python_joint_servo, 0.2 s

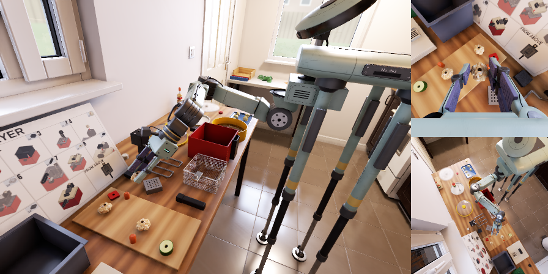R joints -3 103 -86 105 65 -71 -113, 600 531 133, 45 51 -74, 75 -66 0, 38. Torso joints 618. Base. Camera 248 925 546, 29 -83 -48, -93 -37 7
arm.servo_j([-0.058, 1.796, -1.492, 1.828, 1.140, -1.242, -1.980])
arm.gripper.move(0.038)
torso.move(0.618)
base.move(0.000, 0.000, 0.000)

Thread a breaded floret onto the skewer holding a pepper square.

arm.servo_j([0.077, 1.836, -1.430, 1.950, 1.187, -1.316, -1.913])
